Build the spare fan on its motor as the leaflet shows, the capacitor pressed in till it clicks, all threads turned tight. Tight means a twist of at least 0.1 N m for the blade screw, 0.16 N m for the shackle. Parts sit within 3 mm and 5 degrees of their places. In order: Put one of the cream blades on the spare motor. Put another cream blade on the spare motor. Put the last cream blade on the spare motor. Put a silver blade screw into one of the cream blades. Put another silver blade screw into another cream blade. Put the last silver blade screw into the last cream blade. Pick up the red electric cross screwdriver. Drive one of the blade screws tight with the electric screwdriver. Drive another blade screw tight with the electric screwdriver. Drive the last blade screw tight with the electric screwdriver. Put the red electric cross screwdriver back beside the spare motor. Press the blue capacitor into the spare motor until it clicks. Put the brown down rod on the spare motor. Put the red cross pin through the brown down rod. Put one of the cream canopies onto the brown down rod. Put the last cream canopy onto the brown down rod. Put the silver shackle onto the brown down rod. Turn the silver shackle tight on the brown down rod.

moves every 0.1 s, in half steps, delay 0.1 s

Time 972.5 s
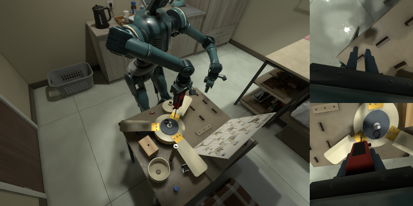C550 R537653381499600500421499439042e470565374 L608698446500600500460500408017e612637521

R498518498
hold
hold
R500518500
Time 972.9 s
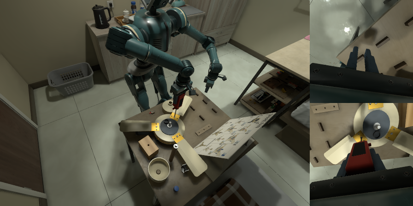C550 R537653380500600500421500439042e470565374 L608698446500600500460500408017e612637521

hold
hold
R498518498502500500500
hold
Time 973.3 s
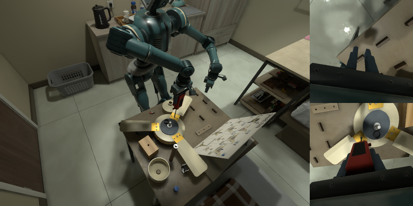C550 R537653381499600500421499439042e470565374 L608698446500600500460500408017e612637521

R498518498
hold
R498518500
hold
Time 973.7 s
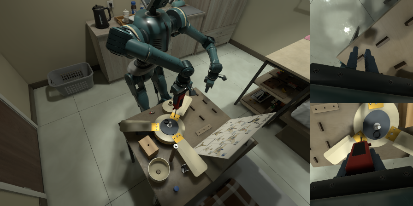C550 R537654380499600500421499439042e470566374 L608698446500600500460500408017e612637521

R498520498
hold
R498518498
hold
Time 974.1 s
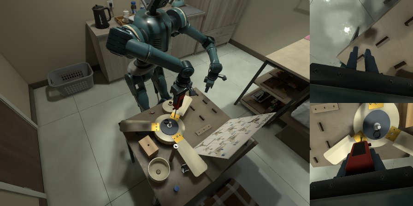C550 R537654380499600500421499439042e470566374 L608698446500600500460500408017e612637521

R498518500
hold
R498520498
hold
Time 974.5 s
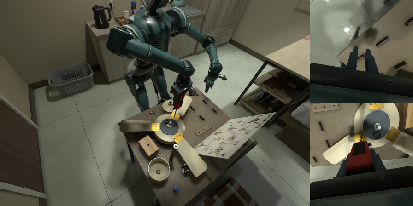C550 R537654380499600500422499437042e470566374 L608698446500600500460500408017e612637521

hold
R498518498
hold
hold
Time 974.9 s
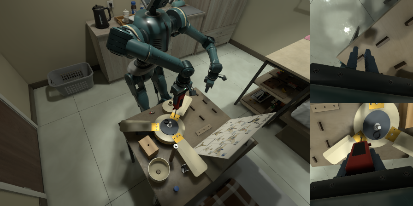C550 R537654380499600500422499438042e470566374 L608698446500600500460500408017e612637521

hold
hold
R498506498
R498492498
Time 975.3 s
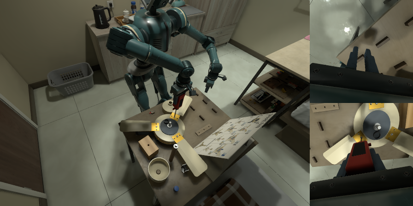C550 R537654380499600500422499438042e470566374 L608698446500600500460500408017e612637521

R498472490
R498454478
R499446453
R500458433496504501500
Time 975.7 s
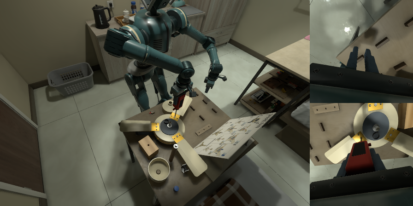C550 R537649377500600501421501439042e468566374 L608698446500600500460500408017e612637521

R501492416
R501502408
R499502411500502500500
R501500418e512526488
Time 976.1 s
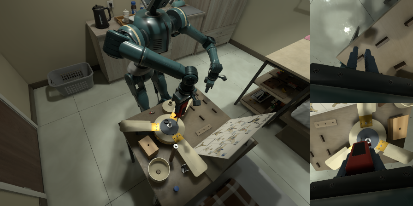C550 R537647356500600501420501440042e468568373 L608698446500600500460500408017e612637521

R502500435
R499500453
R500498478
hold
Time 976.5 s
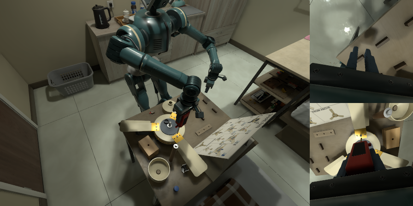C550 R537648346500600501420500440042e469572371 L608698446500600500460500408017e612637521

hold
R500498500
hold
R502502500
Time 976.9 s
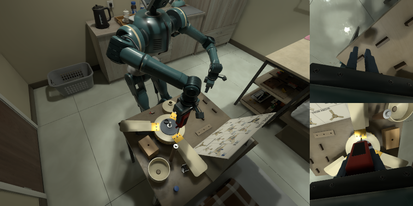C550 R537648346500600501420500440042e470572371 L608698446500600500460500408017e612637521

R502506500
R504510499
R504512499
R504510499500498500500
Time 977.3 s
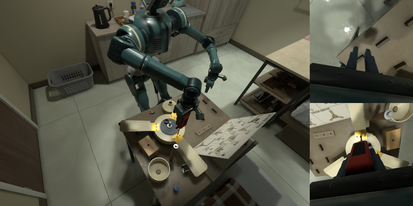C550 R538650346500600501420500440042e470572371 L608698446500600500460500408017e612637521

R504508499
hold
hold
hold
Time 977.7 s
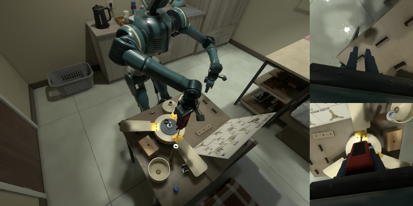C550 R538651345500600501420500440042e472573371 L608698446500600500460500408017e612637521

R498500502
R498506500
R498510500
R498512500
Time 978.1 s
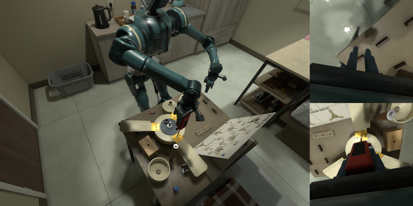C550 R538653346500600501420500440042e471574371 L608698446500600500460500408017e612637521

R500512500
R500514500
R500518500
R500520500
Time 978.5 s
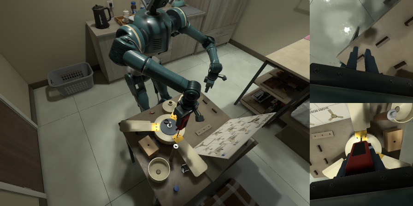C550 R538653346500600500420500440042e472574371 L608698446500600500460500408017e612637521

hold
R500522498
hold
hold
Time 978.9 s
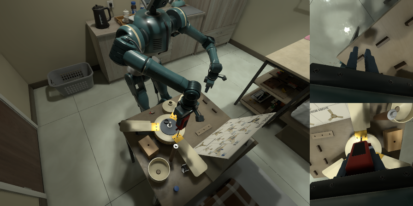C550 R538653346499600500420500440042e472574371 L608698446500600500460500408017e612637521

hold
hold
hold
hold
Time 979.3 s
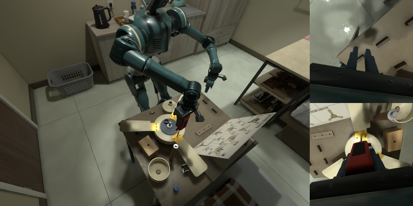C550 R538653346499600500420500440042e472574371 L608698446500600500460500408017e612637521

R498522500
hold
hold
R500520498
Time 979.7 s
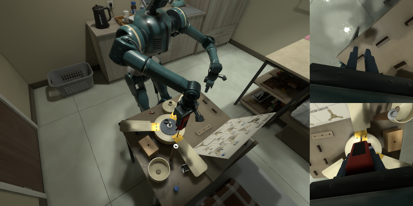C550 R538654346499600500420500440042e472574371 L608698446500600500460500408017e612637521

R500522498
hold
R500522500500500500500
hold
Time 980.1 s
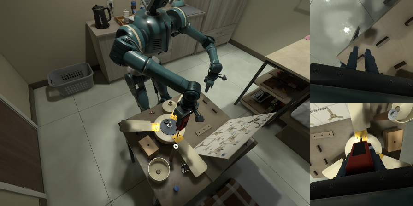C550 R538654346499600500420499440042e473574371 L608698446500600500460500408017e612637521

hold
hold
R498522498
hold
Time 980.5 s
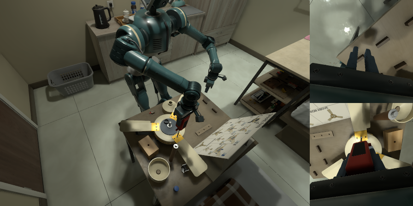C550 R538654346499600500420499440042e473574371 L608698446500600500460500408017e612637521

hold
hold
R498522498
hold
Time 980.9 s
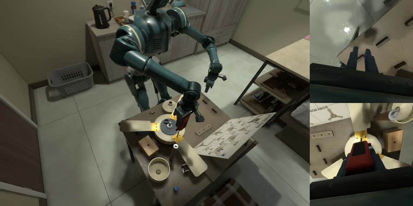C550 R538654346499600500421499439042e473574371 L608698446500600500460500408017e612637521

hold
hold
R498524498
hold
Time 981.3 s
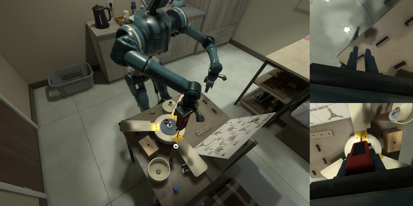C550 R538654346499600500421499438042e473574371 L608698446500600500460500408017e612637521

hold
R498522498
hold
hold
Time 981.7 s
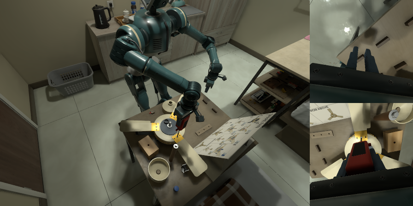C550 R538654346499600500421499438042e473574371 L608698446500600500460500408017e612637521

hold
hold
R498510498
R496496499
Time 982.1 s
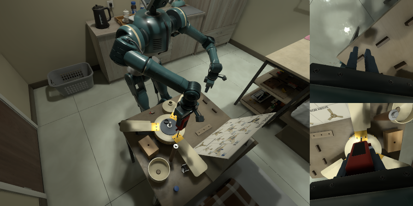C550 R538654346499600500421499439042e472574371 L608698446500600500460500408017e612637521

R489476496
R478456494
R455448488
R430450485
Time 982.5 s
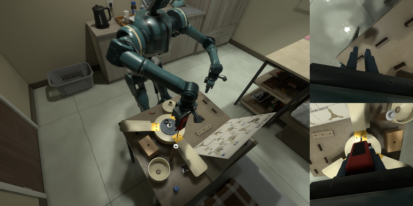C550 R533648344500600501420501440042e466572371 L608698446500600500460500408017e612637521

R417488479500502502500
R407500473e415518502
R402506476
R406514477
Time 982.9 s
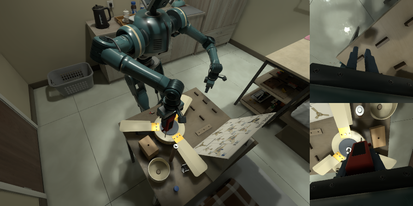C550 R514647339500600501420500440042e449574372 L608698446500600500460500408017e612637521

R414526477500502500500
R423536480
R440534485
R460524491
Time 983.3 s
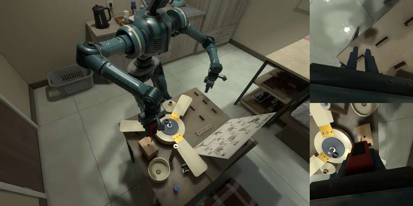C550 R498654335500600501419501441042e436581374 L608698446500600500460500408017e612637521

R481510495
hold
hold
R504500501
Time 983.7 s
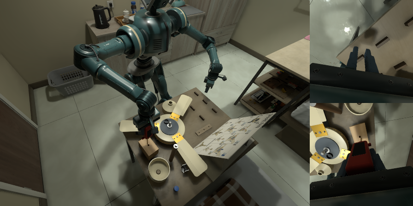C550 R495656334500600501419501441042e434582374 L608698446500600500460500408017e612637521

R508502500500498500500
R511506502498496502500
R509508502
R504512501
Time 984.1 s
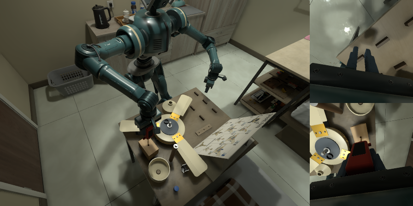C550 R497657335499600500420499439042e437581373 L608698446500600500460500408017e612637521

R502514500
R500512500
R500508500
hold
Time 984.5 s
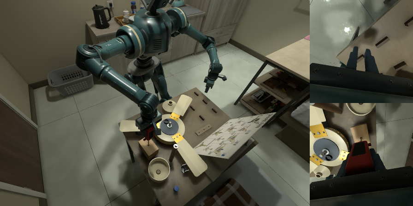C550 R497660335499600500420499440042e437582373 L608698446500600500460500408017e612637521

R500500500
hold
hold
R500508500
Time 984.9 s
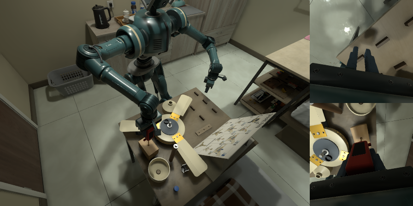C550 R497661335499600500420499440042e437582373 L608698446500600500460500408017e612637521

R500520500
R500536500
R502544500e507516493
R502540500
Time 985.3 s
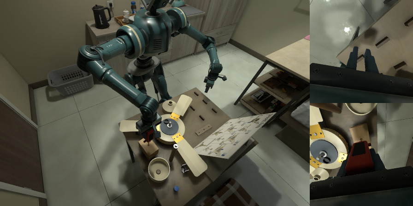C550 R497668335499600500420499440042e439584372 L608698446500600500461500408017e612637521

R500532500
R500522500
R502514500e510496498
R502510500e512492498
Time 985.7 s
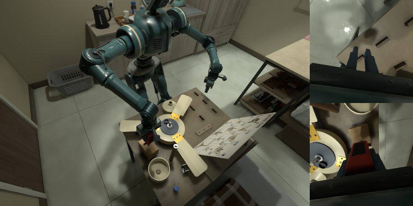C550 R497674335499600500420499440042e441585371 L608698446500600500460500408017e612637521

R502506500e508494499
Re502492502
hold
hold
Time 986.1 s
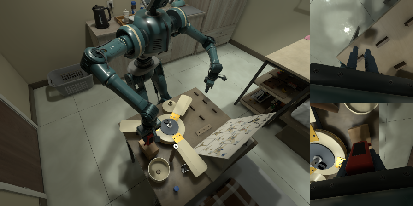C550 R497675335499600500420499440042e443584371 L608698446500600500460500408017e612637521

hold
R500500500500498498518
hold
hold
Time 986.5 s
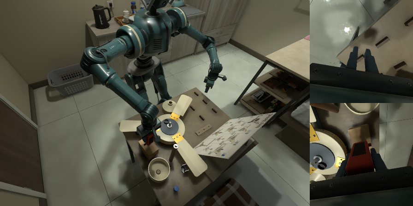C550 R497675335499600500421500439054e442584371 L608698446500600500460500408017e612637521

hold
hold
hold
R500492500
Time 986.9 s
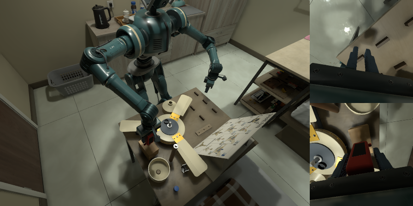C550 R497675335499600500421500439060e442584371 L608698446500600500460500408017e612637521

R500476500
R500454502500502500500
R500432502500502502500
R500416500
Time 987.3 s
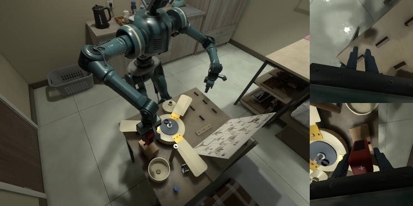C550 R497668335499600500420500440060e440582372 L608698446500600500460500408017e612637521

R500406500
R500400502e484480513
R500396502
R498394502
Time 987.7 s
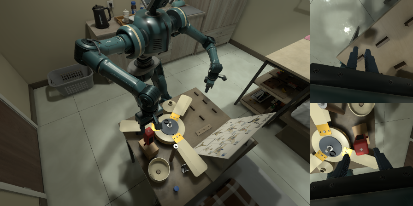C550 R498644335499600500420499439060e436576375 L608698446500600500460500408017e612637521

R498392502
R498392502
R500396502502502500500
R500410502
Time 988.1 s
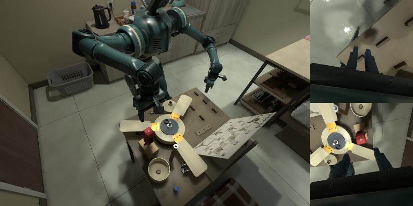C550 R497624335499600500420499440060e436570378 L608698446500600500460500408017e612637521

R500434500e511480506
R500462500
R500484500
hold
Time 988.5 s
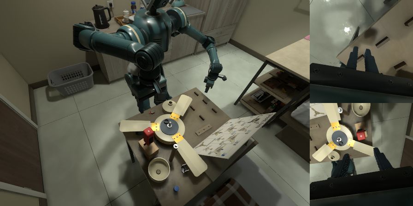C550 R498611335499600501420500440060e439565380 L608698446500600500460500408017e612637521

hold
hold
B499499502
B497495508
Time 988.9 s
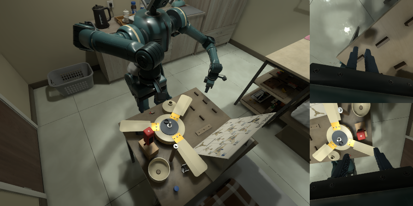C550 R498611335499600501420499440060e439565380 L608698446500600500461500408017e612637521

B494490517
B491484526
B488479534
B486474541
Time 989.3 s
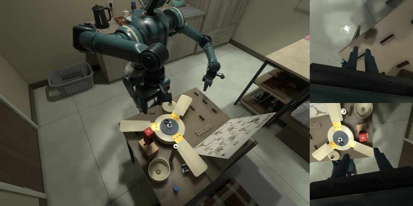C550 R501611334499600501424499435060e440565376 L605698451500600500466500406017e606637525

B484470547
B483467552
B482464556
B481463558
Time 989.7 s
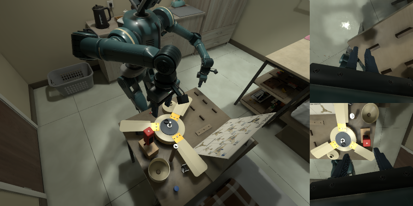C550 R510611331499600500434499425060e443565364 L596698462500600500480500402017e587637535

B480463559
B480463560
B481464558
B482466554
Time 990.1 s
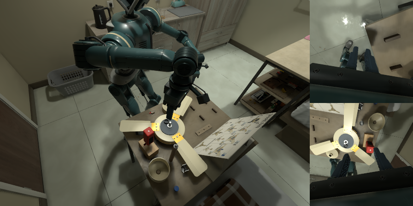C550 R522611330499600500448499414060e450565351 L582698474500600500498500400017e561637544

B484468550
B485472545
B487476538
B490481530
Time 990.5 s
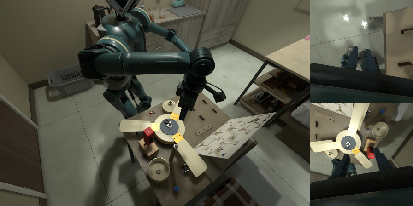C550 R533611330499600500463499407060e459565338 L569698482500600500514500401017e534637548

B492486522
B495492514
hold
hold
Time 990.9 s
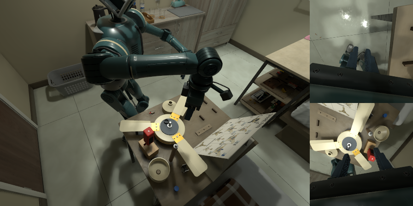C550 R536611330499600500467499406060e462565335 L565698484500600500519500402017e527637549

hold
hold
hold
hold
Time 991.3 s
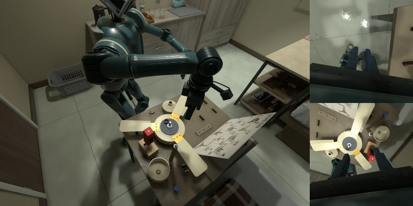C550 R536611330499600500467499406060e462565335 L565698484500600500518500402017e527637549

hold
R500504500 L500504500
R500514500e500514500 L500514500e500514500
R500526500e500528500 L500526500e500528500
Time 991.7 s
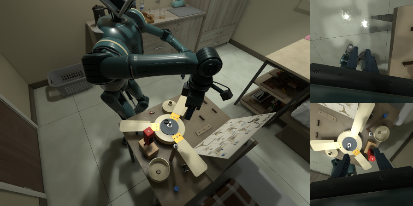C550 R536612330499600500467499406060e462566335 L565699484500600500518500402017e527638548

R500538500e500538500 L500538500e500538500
R500546500e500542498 L500546500e500542500
R500550500e500544498 L500552500e498546498
R500546500e500542500 L500546500e500542500
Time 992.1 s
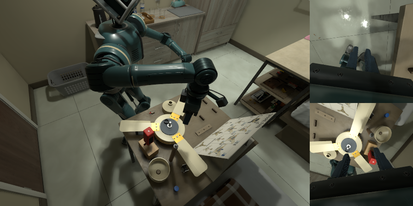C550 R536622330499600500467499406060e462575335 L565709484500600500518500402017e527647548

R500544500e500542500 L500544500e500542500
R500540500e500540500 L500538500e500540500
R500538500e500540500 L500538500e500540500
R500540500e500542500 L502540500e500540500
